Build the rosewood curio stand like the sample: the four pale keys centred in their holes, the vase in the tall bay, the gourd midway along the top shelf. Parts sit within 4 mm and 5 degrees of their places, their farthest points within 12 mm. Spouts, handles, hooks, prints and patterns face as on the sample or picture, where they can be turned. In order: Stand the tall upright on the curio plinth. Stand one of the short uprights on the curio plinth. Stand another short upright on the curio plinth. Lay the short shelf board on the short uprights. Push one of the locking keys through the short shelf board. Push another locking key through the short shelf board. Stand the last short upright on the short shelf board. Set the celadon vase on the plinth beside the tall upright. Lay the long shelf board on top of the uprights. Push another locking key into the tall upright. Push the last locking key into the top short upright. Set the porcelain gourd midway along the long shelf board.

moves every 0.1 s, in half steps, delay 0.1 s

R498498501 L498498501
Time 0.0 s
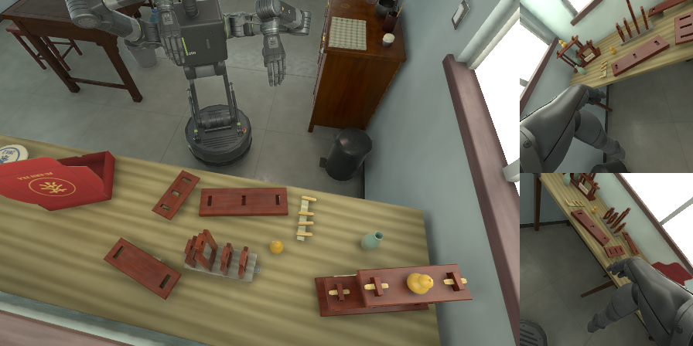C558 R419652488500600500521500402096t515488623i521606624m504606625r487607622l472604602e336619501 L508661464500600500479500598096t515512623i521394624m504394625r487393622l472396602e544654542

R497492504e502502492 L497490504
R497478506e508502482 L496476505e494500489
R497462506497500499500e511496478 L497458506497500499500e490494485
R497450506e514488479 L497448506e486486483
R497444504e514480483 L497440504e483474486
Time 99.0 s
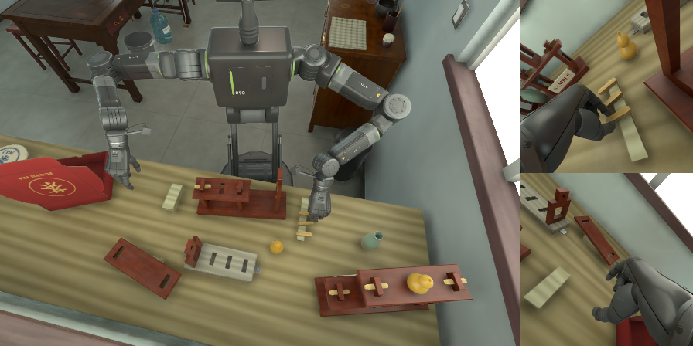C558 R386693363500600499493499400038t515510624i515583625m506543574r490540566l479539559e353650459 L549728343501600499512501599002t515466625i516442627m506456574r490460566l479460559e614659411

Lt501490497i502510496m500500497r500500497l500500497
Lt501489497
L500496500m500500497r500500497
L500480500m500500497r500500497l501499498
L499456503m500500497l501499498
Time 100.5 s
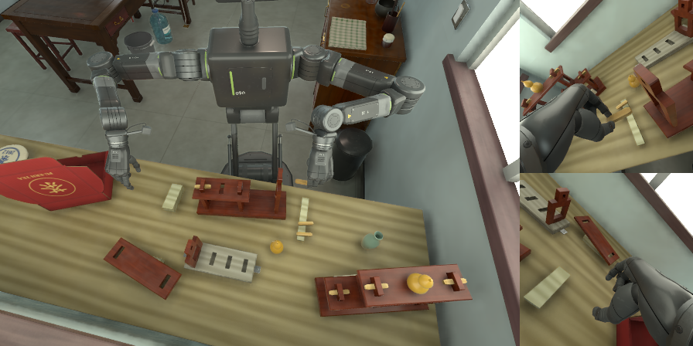C558 R386693363500600499493499400038t515510624i515583625m506543574r490540566l479539559e353650459 L540679354500600499511501599001t515465624i516443625m506456563r490459557l478459551e616641411

L476386531e479442477
Re500500500 L474384532e474436478
L464388534502498499500e465434469
L452398533e452432462
L431410533500498500500
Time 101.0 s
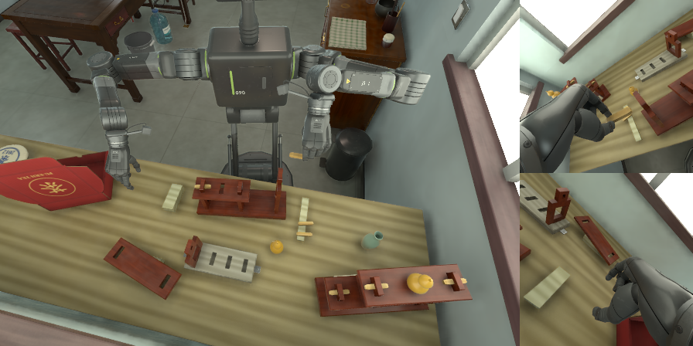C558 R386693363500600499493499400038t515510624i515583625m506543574r490540566l479539559e354650459 L532651362500600499510501599001t515465624i516443625m506455563r490457556l478458551e610627405

L416428534500498500500
L399458532
L391488525500496500500
L396528514
L410558499
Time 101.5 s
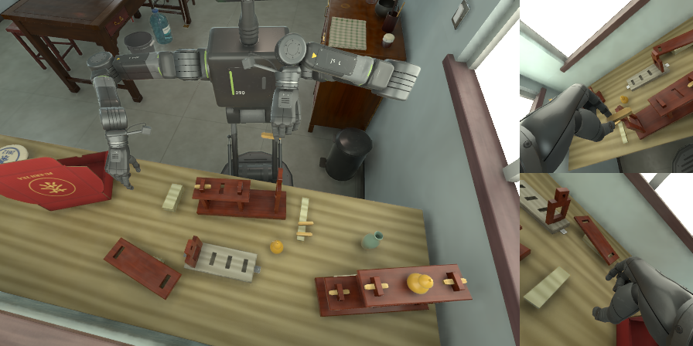C558 R386693363500600499493499400038t515510624i515583625m506543574r490540566l479539559e354650459 L509640369501600499508501600001t515465624i516443625m506455563r490457556l478458551e591612392

L440588482501498502500e448526460
L466604471e471544468
L487614464e490560474
L497614461e497564479
L501614461
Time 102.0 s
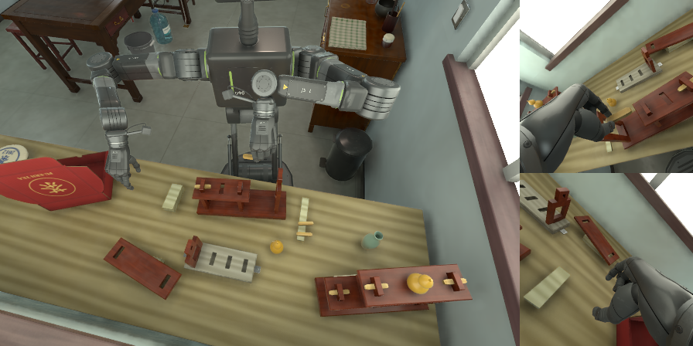C558 R386693363500600499493499400038t515510624i515583625m506543574r490540566l479539559e353650458 L498660364500600499507500600001t515465624i516443625m506455563r490457556l478458551e579618383

L502612462
L502612467
L503606471
L502588483e494548494
L502560492
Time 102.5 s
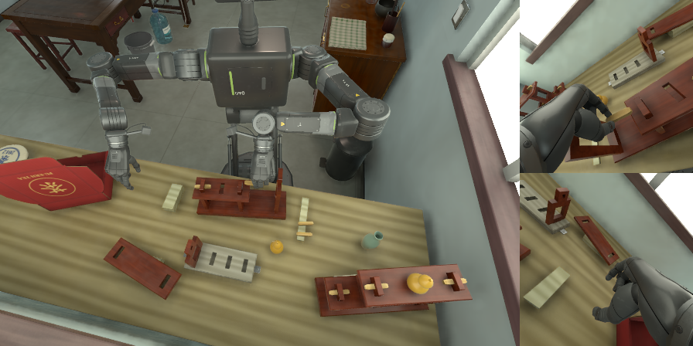C558 R386693363500600499493499400038t515510624i515583625m506543574r490540566l479539559e354650459 L497691355500600500507500600001t515465624i516443625m506455563r490457556l478458551e579635379

L501530497
hold
L503500501
hold
hold
hold
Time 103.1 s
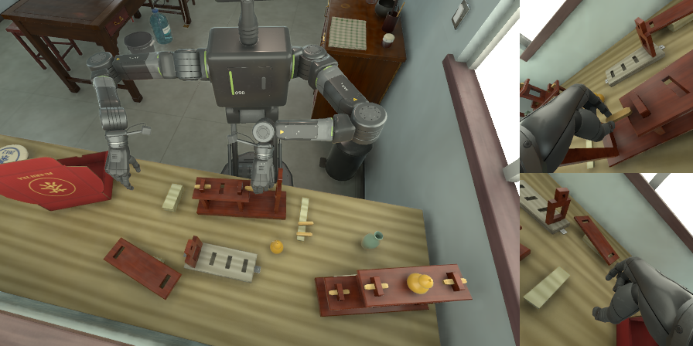C558 R386693363500600499493499400038t515510624i515583625m506543574r490540566l479539559e354650459 L497697354500600499507501600001t515465624i516443625m506455563r490457556l478458551e579640379

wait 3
L501500502500498500500
L501502502500494500500
L499504503499492498500
L499504503499490498500
L497504504t502490497
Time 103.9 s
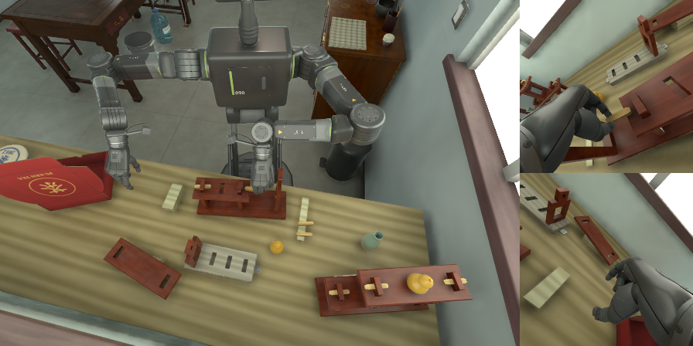C558 R386693363500600499493499400038t515510624i515583625m506543574r490540566l479539559e354650459 L497697355501600499503501600001t515465624i516443625m506455563r490457556l478458551e577640378

L496502502502496499500
L495500503
L494498501
hold
hold
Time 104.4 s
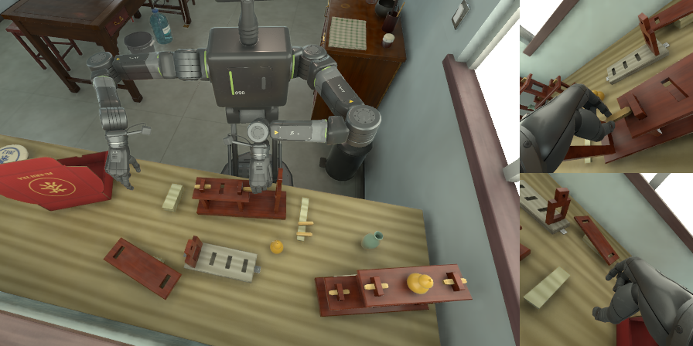C558 R386693363500600499493499400038t515510624i515583625m506543574r490540566l479539559e354650459 L496698355501600500500500600001t515465624i516443626m506455563r490457556l478458551e575640377

L501500502
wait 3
L500498500
L497498499
L496498500
L494500501
L494500501
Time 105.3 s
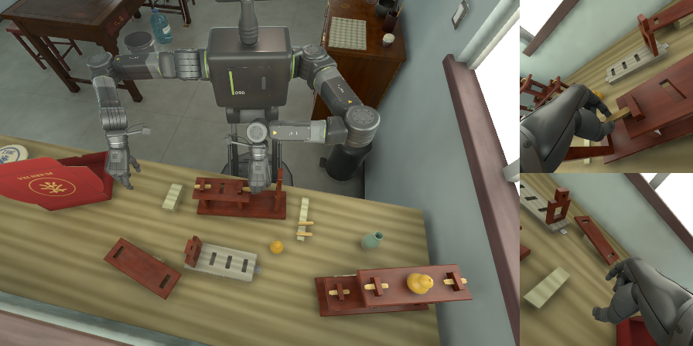C558 R386693363500600499493499400038t515510624i515583625m506543574r490540566l479539559e354650458 L495698355501600500500500600001t515465624i516443626m506455563r490457556l478458551e573641377

L494498501
L494498501
L492498502
L489498501
L489498501
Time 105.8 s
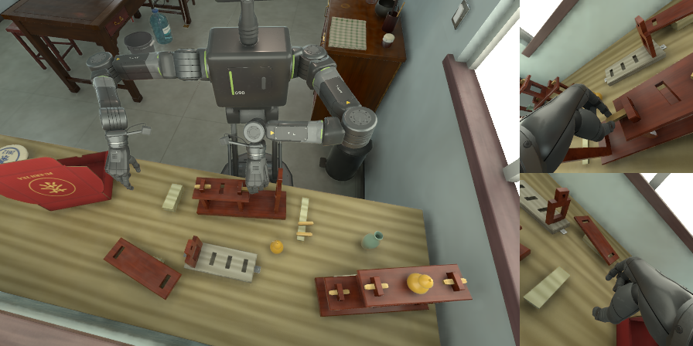C558 R386693363500600499493499400038t515510624i515583625m506543574r490540566l479539559e354650458 L493698355501600500500500600001t515465624i516443626m506455563r490457556l478458551e571641376

L489498501
L491498500
L491498500
L492498502
L490498503
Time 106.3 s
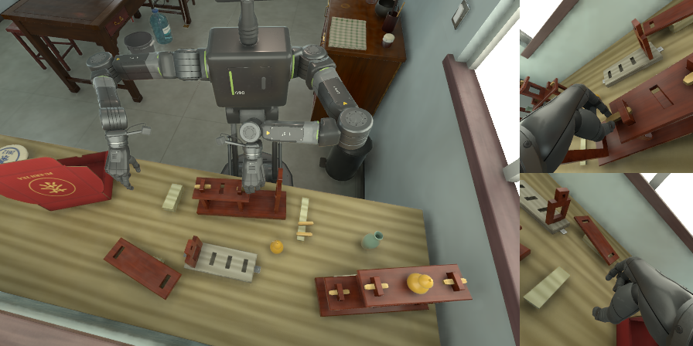C558 R386693363500600499493499400038t515510624i515583625m506543574r490540566l479539559e354650458 L490698355501600500500500600001t515465624i516443626m506455563r490457556l478458551e568641375

L489498501
L491498500
L491498500
L491498500e485494497
L489498501e485494497
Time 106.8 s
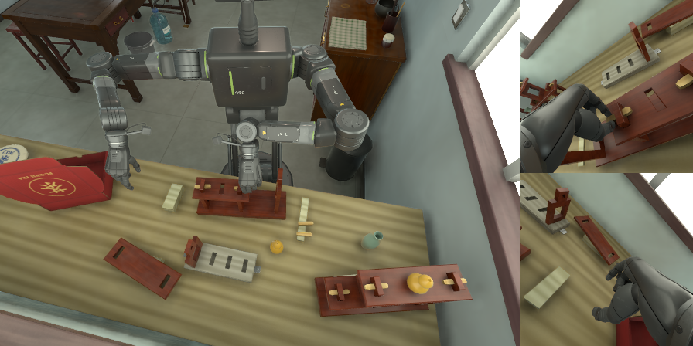C558 R386693363500600499493499400038t515510624i515583625m506543574r490540566l479539559e354650458 L487698355502600500500500600001t515465624i516443626m506455563r490457556l478458551e566641375

Le492496498
hold
L503500501
hold
hold
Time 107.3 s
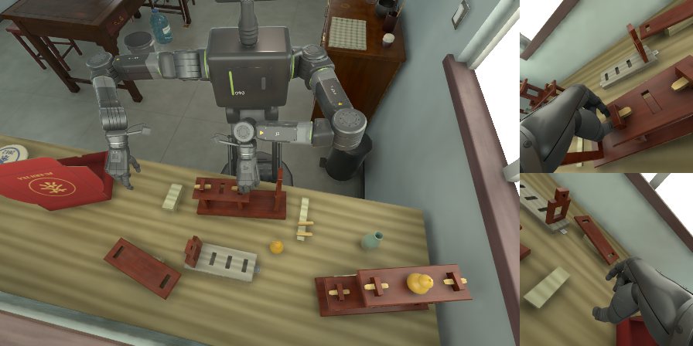C558 R386693363500600499493499400038t515510624i515583625m506543574r490540566l479539559e353650458 L485698356501600500500500600001t515465624i516443626m506455563r490457556l478458551e564641374

Lt501495499i501505499
Lt499500500i500501500
Lt500501500i500499500
Lt500502500i500498500
Lt501502500
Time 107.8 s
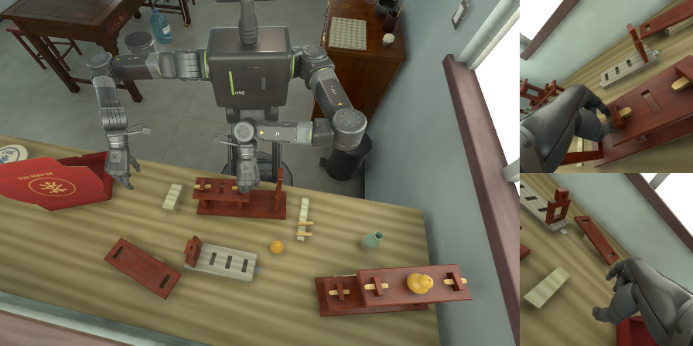C558 R386693363500600499493499400038t515510624i515583625m506543574r490540566l479539559e353650458 L485698356501600500500500600003t515467624i516442626m506455563r490457556l478458551e564641374

Lt500503500i499497500
Lt500505500i499494500m500501504r500501504l500501501
Lt500503500l500502505
Lm500501508r500502507l500501504
Lm500500505l500501503
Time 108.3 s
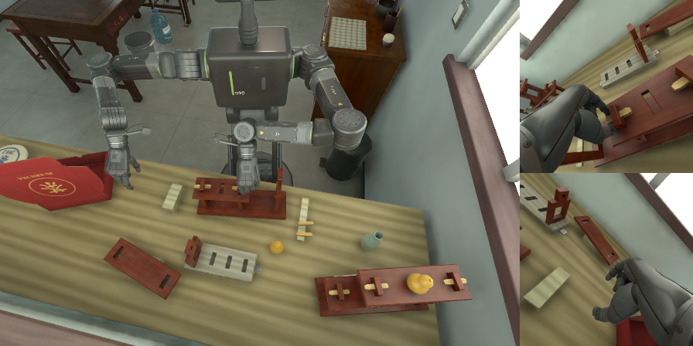C558 R386693363500600499493499400038t515510624i515583625m506543574r490540566l479539559e353650458 L485698356501600500500500600010t515471624i516437626m506456566r490458559l478460553e564641374

Li499499499m500500504r500499503l500500502
Lm500500502r500500502
R512496489 L504486500m500500502r500500502l501500502
R531494469500502500500 L509466500m500500502
R553490446500504500500 L523442492m500500502l500500502
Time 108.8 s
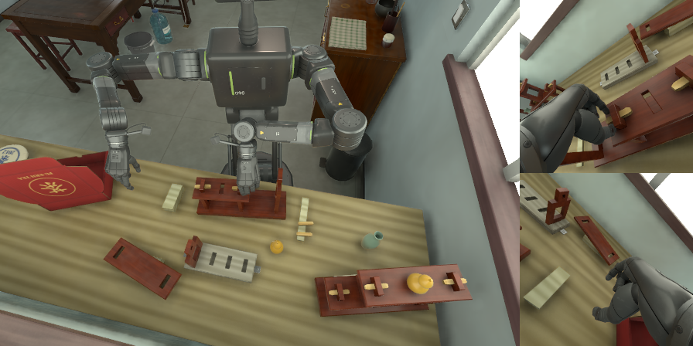C558 R387693362500600499493499400038t515510624i515583625m506543574r490540566l479539559e353650458 L485697356501600500500500600011t515472624i515435625m507456572r490459564l478460557e564640374

R572488427500506500500 L540424478r500501501l500500502
R584486416501506502500 L556416465499500498500e552450520
R589484413500506500500 L565418456m500500501e552452524
R586484412500506500500e545440373 L569422451501500497500e555460529
R583484414500506500500 L571428450501500497500e554468528
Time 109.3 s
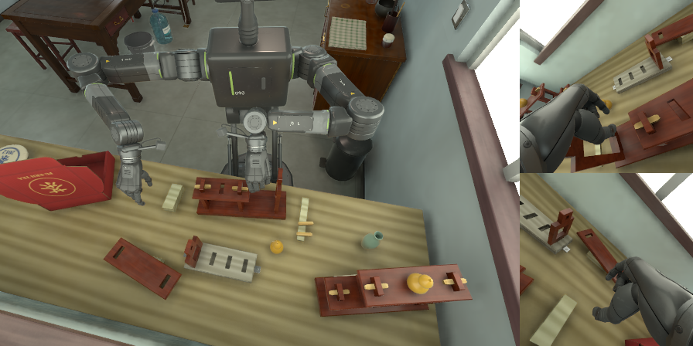C558 R403690345500600500489500401038t515510624i515583625m506543574r490540566l479539559e356633431 L495680350502600499500501600011t515472624i515434625m507456574r490460566l478460559e574631378

R584486416500504500500 L577436449
R584484416500506500500 L584444450498500496500
R586484415498506501500 L592458452500498496500
R586484415498506501500 L600474457500498496500
R586490415497506499500 L604490461500500496500
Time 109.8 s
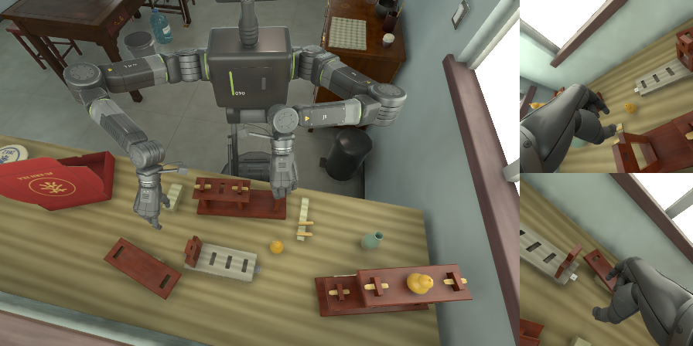C558 R423688323500600501484501401038t515510624i515583625m506543574r490540566l479539559e372623403 L514666337505600499500501600011t515472624i515434625m507457574r490460566l478460559e588626385

R584502416499506498500 L607506467500500496500e562512543
R573526428 L607520471500500496500e561518544
R548558454498502501500 L606528474500500496500e555520543
R523572479498502501500 L604534478500500496500e549528544
R506562494 L602532478499498494500e547526545
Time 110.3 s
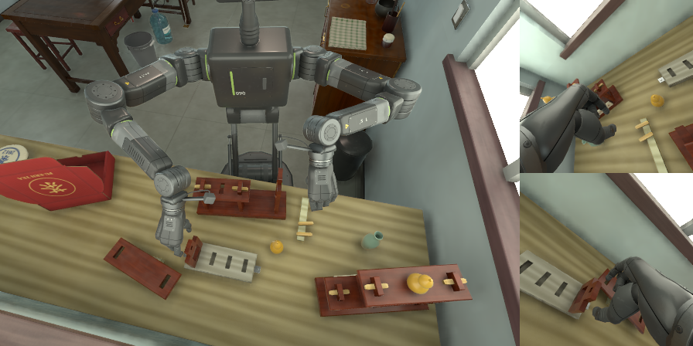C558 R442692305500600501480501402038t515510624i515583625m506543574r490540566l479539559e392625385 L541668328508600500500500600011t515472624i515434625m507457574r490460566l478460559e603630396

R498536501 L602532478e542524543
R497516504 L604532478498500496500e535522540
L604534478500500496500e533522539
L603534476500500496500e523516530
R498498501 L603536476500498496500
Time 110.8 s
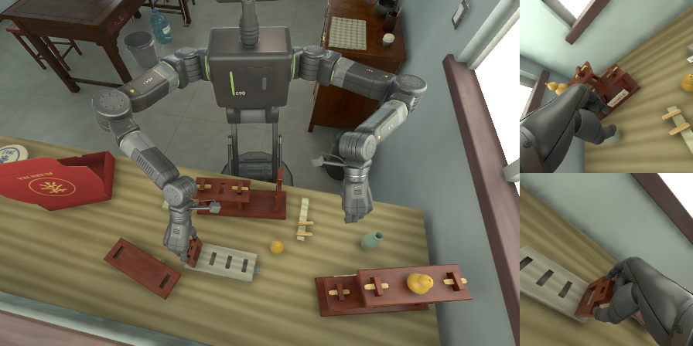C558 R443701304500600500480500402038t515510624i515583625m506543574r490540566l479539559e394629383 L566677322512599500499500600011t515472624i515434625m507457574r490460566l478460559e613635406

L601536477499498494500
L598540479
L595544478498500496500
L580546484498500496500
L552546490
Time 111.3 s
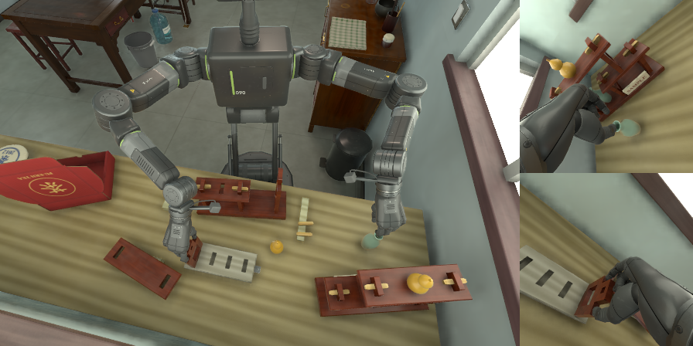C558 R443701304500600500480500402038t515510624i515583625m506543574r490540566l479539559e394629383 L591687316516599500499500600011t515472624i515434625m507457574r490460566l478460559e617640412

L525534496
L508516498
hold
hold
hold
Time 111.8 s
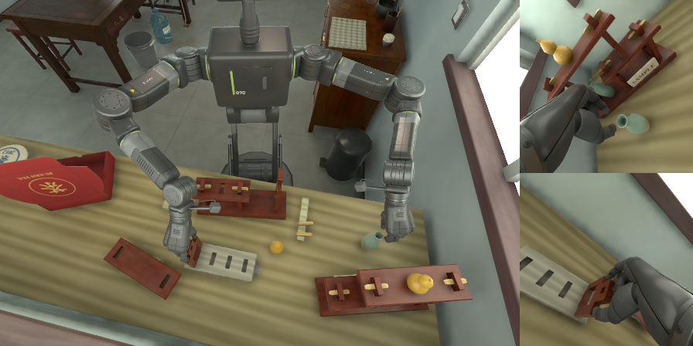C558 R443701304500600500480500402038t515510624i515583625m506543574r490540566l479539559e394629383 L599694314517599500499501600011t515472624i515434625m507457574r490460566l478460559e617643413

L497498504
hold
R495500503
hold
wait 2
Rt500502500i500497500
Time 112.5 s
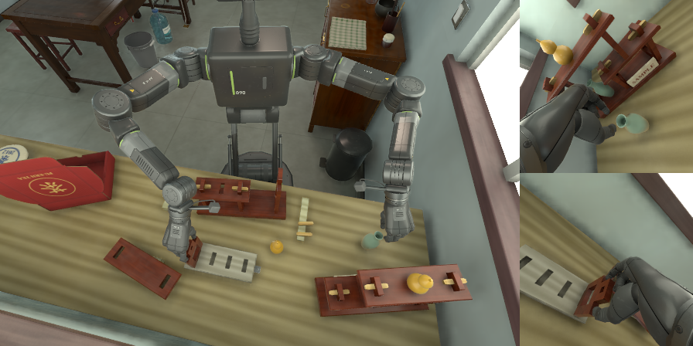C558 R442701304500600500480500402038t515510624i515583625m506543574r490540566l479539559e394629383 L599695314517599500499501600011t515472624i515434625m507457574r490460566l478460559e617643413

Rt500505500i500495500
Ri500495500
Rt500504500i500495500
Rt500504500i500495500
Ri500495500
Rt500504500i500495500
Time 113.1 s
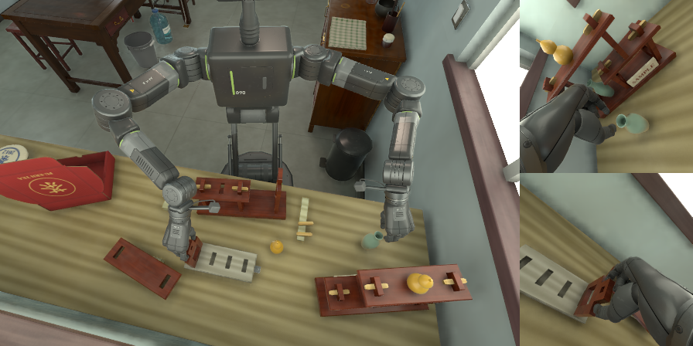C558 R442701304500600500480500402029t515515624i515576625m506543574r490540566l479539559e394629383 L599695314517599500499501600011t515472624i515434625m507457574r490460566l478460559e617643413

Rt500504500i500495500
Rt500504500i500499500
Ri500496499
Rt500508498i501490498m500500498r500500498l500500498
Rt501513498i502484497m500500497r500500497l501500497
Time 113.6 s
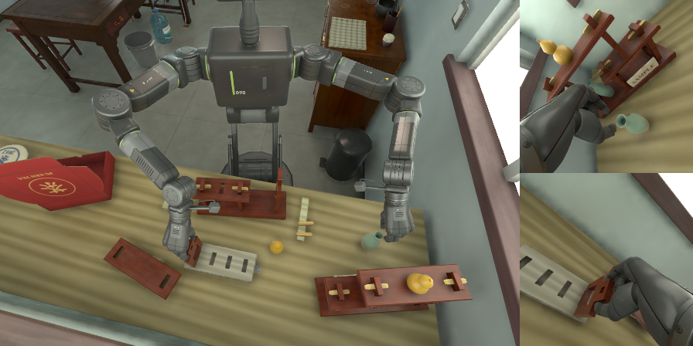C558 R442701304500600500480500402025t515519625i515574625m507543574r490540566l479539559e394629383 L599695314517599500499501600011t515472624i515434625m507457574r490460566l478460559e617643413

R499494503t501514497m500500497
R499480503t501515497i502485497m500500497r500500497l501501497
R500462504m500500497r500500497
R502444512m500500497l500500498
R507432526500498500500m500500497r500500497l500500498
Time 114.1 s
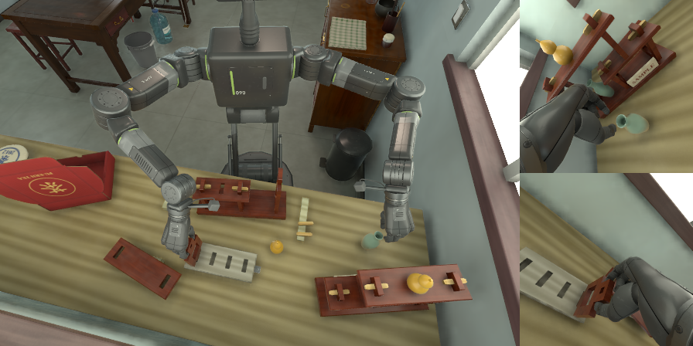C558 R442697304500600500480500402023t515519624i515572625m507543570r490540561l479540555e394628383 L599695314517599500499501600011t515472624i515434625m507457574r490460566l478460559e617643413

R516424546500496500500
R522420565500496500500m500500497r500501497l500501498
R530422579500494500500
R531428586502494499500m500500497l500501498e482456530
R534436591502494499500m500501498r500501498e487456530 L498496501e498494496
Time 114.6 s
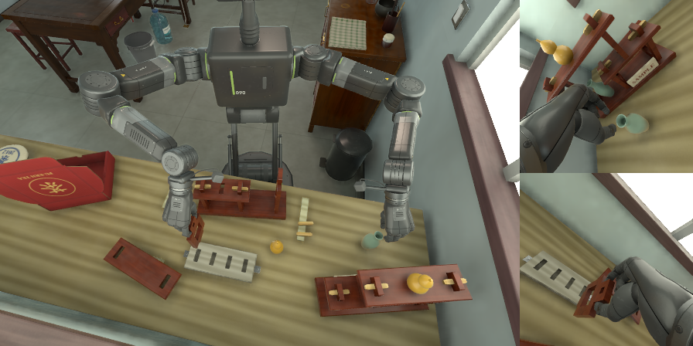C558 R448679318500600499483499401023t515519624i515572625m507543566r490541558l479540552e389618389 L599695314517599500499501600011t515472624i515434625m507457574r490460566l478460559e617643413

R536442594502494499500
R537448598500492500500
R538454600500492500500m500501499r499502499l500501499
R539464602501492502500
R538474600503492501500
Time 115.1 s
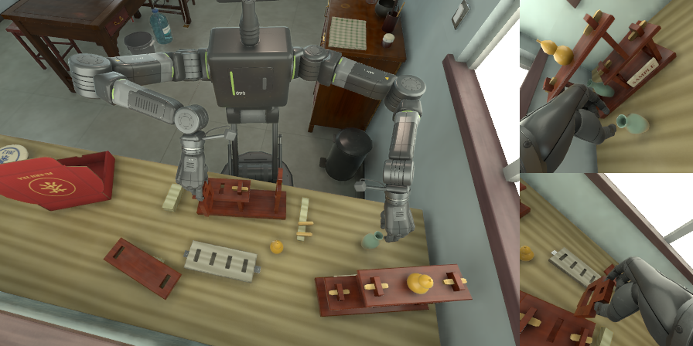C558 R457666340500600499489499401024t515519624i515572625m507545563r490542556l478542551e386609395 L599694314517599500499501600011t515472624i515434625m507457574r490460566l478460559e617642413

R534494588e510476506
R525510571502496499500e512484500
R515524544e509494495
R507528521
R499520507502498499500
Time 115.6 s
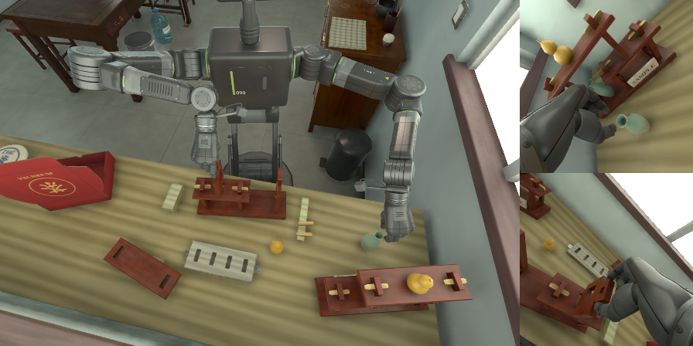C558 R464668357500600500493500400024t515519624i515572625m507545563r490543556l478542550e388604397 L599694314517599500499501600011t515472624i515434625m507457574r490460566l478460559e617642413

R497506504
hold
hold
R498498501
Lt500506500i500494500
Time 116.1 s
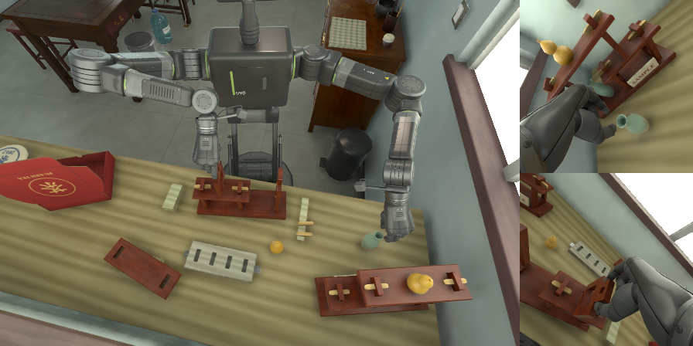C558 R464669358500600500494500400024t515519624i515572625m507545563r490543556l478542550e388606396 L599694314517599500499501600011t515472624i515434625m507457574r490460566l478460559e617642413

R497504499 Lt500512500i500489500
R497506499500502500500 Lt500515500i500485500
R497506499
R498506501
R496506502
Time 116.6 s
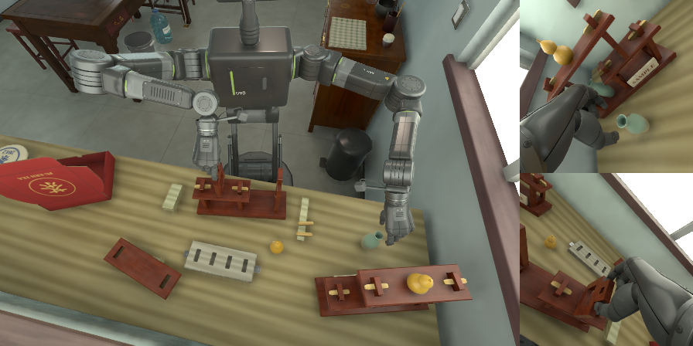C558 R464671357500600500493500400024t515519624i515572625m507545563r490543556l478542550e389606395 L599694314517599500499501600033t515486624i515419625m507456574r490460566l478460559e617642413

R497508504 Lt500501500
R496508502
R499508503
R499506503
R499508503
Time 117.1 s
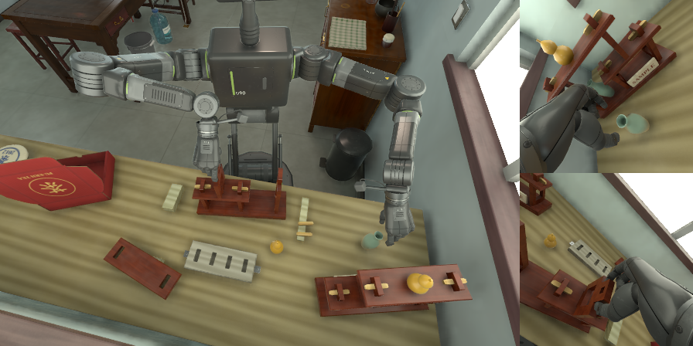C558 R464673357500600500493500400024t515519624i515572625m507545563r490543556l478542550e389607395 L599694314517599500499501600035t515488624i515419625m507456574r490460566l478460559e617642413

R499510503
R499510503
R499512503
R497512504
R497514504
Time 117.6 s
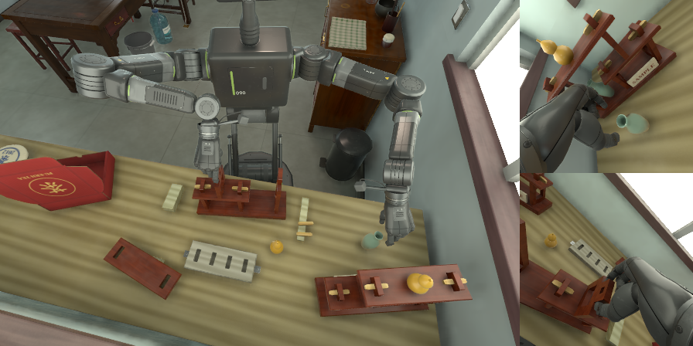C558 R464675357500600500493500400024t515519624i515572625m507545563r490543556l478542550e389608394 L599694314517599500499501600035t515488624i515419625m507456574r490460566l478460559e617642413

R496512502
hold
hold
R497504504
R497500504
R497496504
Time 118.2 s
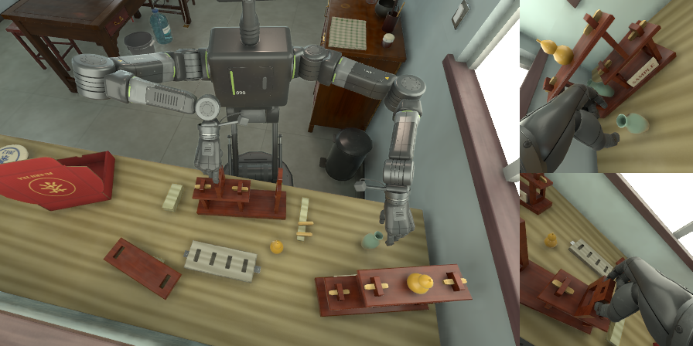C558 R464675357500600500493500400024t515519624i515572625m507545563r490543556l478542550e389609393 L599694314517599500499501600035t515488624i515419625m507456574r490460566l478460559e617642413

R497494504
hold
hold
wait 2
L497496504
L496496505
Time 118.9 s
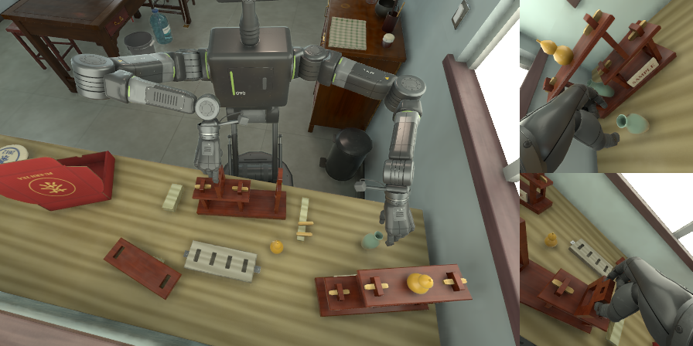C558 R464675357500600500493500400024t515519624i515572625m507545563r490543556l478542550e389608394 L599694314517599500499501600035t515488624i515419625m507456574r490460566l478460559e617642413

Rt502515498 L495496503
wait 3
R498498501t501509498i501491498
Rt500502500i500498500
Rt500499500i500501500
Rt500499500i500502500
Rt500498500i500502500
Rt500498500i500502500
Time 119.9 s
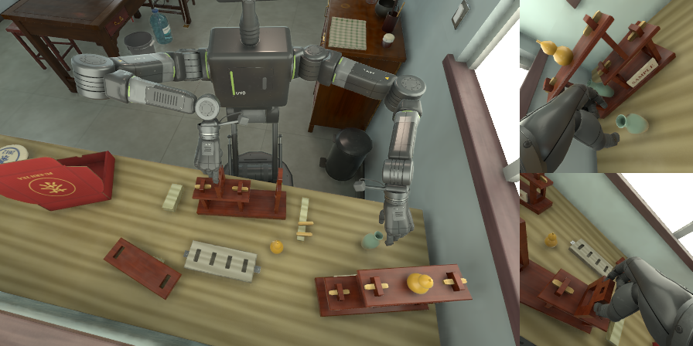C558 R464675357500600500493500400027t515517625i515574625m507545563r490543556l478542550e389608394 L598694314517599500499501600035t515488624i515419625m507456574r490460566l478460559e617642413

Rt500493500i500507500m500499503r500498502l500499502
Ri500509500m500499507r500499504l500499503
Ri500507500m500498507r500498507l501498506 L497496504
Rm500499507r500499506l501499503
Rm500500505r500500504
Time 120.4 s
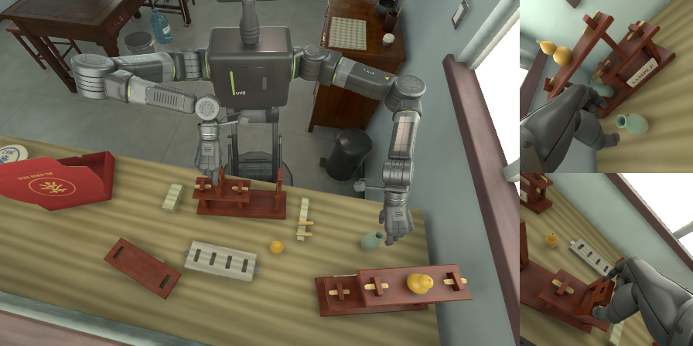C558 R464675357500600500493500400037t515510625i515583625m507543570r490541561l478540555e389608394 L598694314517599500499501600035t515488624i515419625m507456574r490460566l478460559e617642413

Rr500500502l501499503
R496490502r500500502 L498502501
R497470504r500500502 L498512501
R489450497r500500502l500500502 L496520502501500497500
R470442482500504500500 L496520502
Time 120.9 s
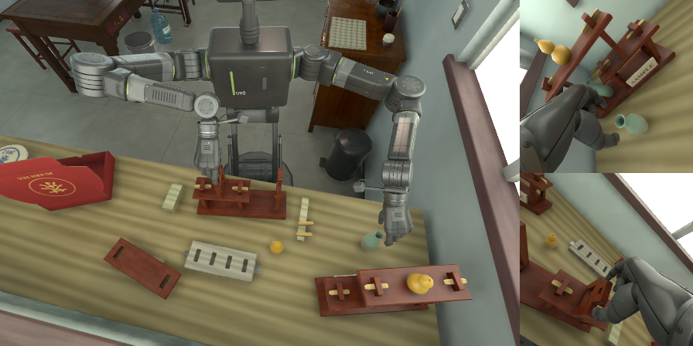C558 R464672357500600500493500400038t515510625i515583625m507543574r490541565l479539558e389607394 L598696314517599500499501600035t515488624i515419625m507456574r490460566l478460559e617642413

R445456462500508500500r500499501 L496516500
R426490447499510498500e457516530
R414520438499512498500
R410538435498512501500
R413544436498512501500 L499498503
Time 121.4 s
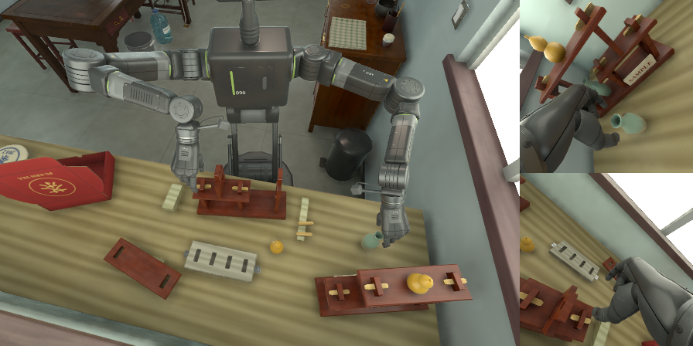C558 R451667347500600500487500401038t515510625i515583625m507543574r490540566l479539559e380609401 L598699314518598500499500600035t515488624i515419625m507456574r490460566l478460559e617643412

R414546438498514501500
R414546438500514500500t500501500
R414546438500512500500
R413546436498512501500e485526506
R413546436498512501500
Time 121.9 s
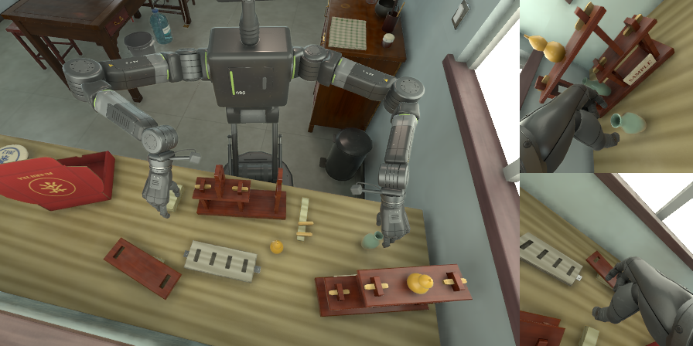C558 R428680330500600501475501403038t515510625i515583625m507543574r490540566l479539559e373619404 L598699314518598500499500600035t515488624i515419625m507456574r490460566l478460559e617643412

R414544438498512501500
R414544438497512499500
R414544438497514499500
R414544438498514501500
R415546437498512501500
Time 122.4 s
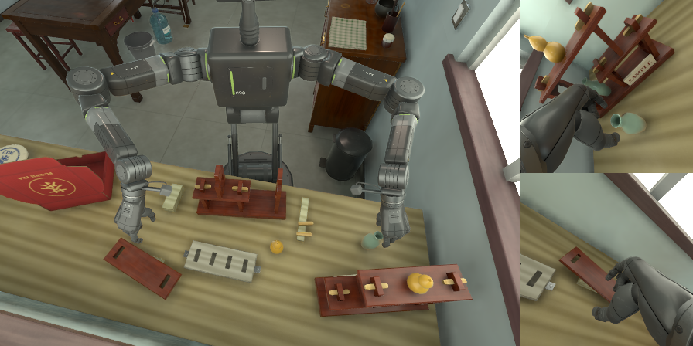C558 R407691314500600500465500406038t515510625i515583625m507543574r490540566l479539559e372626403 L598699314518598500499500600035t515488624i515419625m507456574r490460566l478460559e617643412

R415546437498512501500
R416548439500512500500
R422552440500512500500
R433556448497510499500
R453554464497508499500
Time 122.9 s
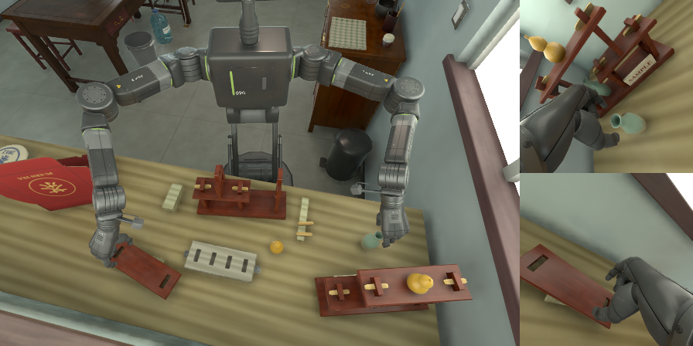C558 R388703300500600501457501410038t515510625i515583625m507543574r490540566l479539559e377633395 L598699314518598500499500600035t515488624i515419625m507456574r490460566l478460559e617643412

R475542479
R493522492
hold
R501498502498500501500
hold
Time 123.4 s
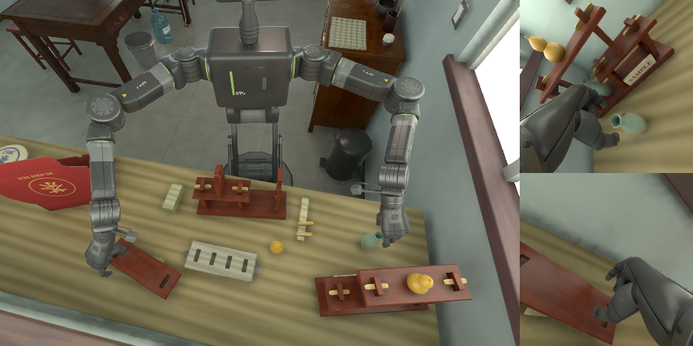C558 R381712294500600500454500411038t515510625i515583625m507543574r490540566l479539559e381640391 L598699314518598500499500600035t515488624i515419625m507456574r490460566l478460559e617643412

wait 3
R501496502
L501498502
hold
hold
R501498502
hold
hold
L499512503
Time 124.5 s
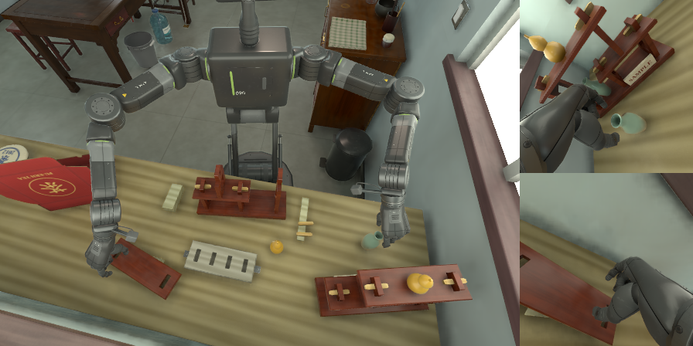C558 R382711294500600500454500411038t515510625i515583625m507543574r490540566l479539559e381639391 L598699314518598500499500600035t515488624i515419625m507456574r490460566l478460559e617643412

L501530502
L501538502501500502500
L500532500
L501518502
L499508503
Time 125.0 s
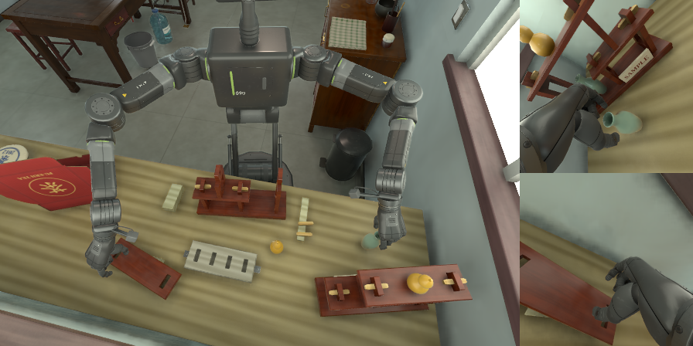C558 R382712294500600500454500411038t515510625i515583625m507543574r490540566l479539559e381639391 L598706314517599501499500600035t515488624i515419625m507456574r490460566l478460559e616646412

hold
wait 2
Lt500495500i500505500
hold
Lt500495500i500505500
Lt500496500i500505500
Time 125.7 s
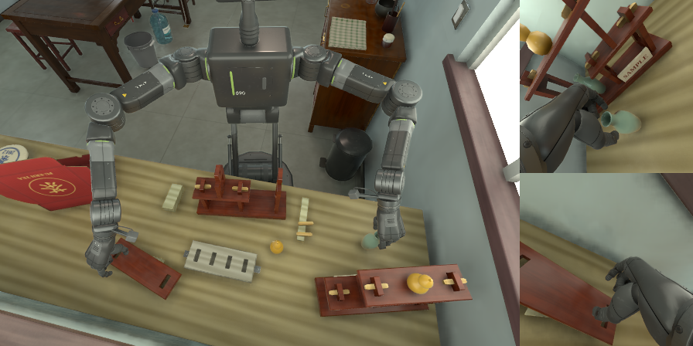C558 R382711294500600500454500411038t515510625i515583625m507543574r490540566l479539559e381639391 L598707314517599500499500600029t515484624i515423625m507456574r490460566l478460559e616646412

Lt500496500i500504500
Lt500496500i500504500
Lt500496500i500504500
Lt500496500i500504500
Lt500496500i500504500
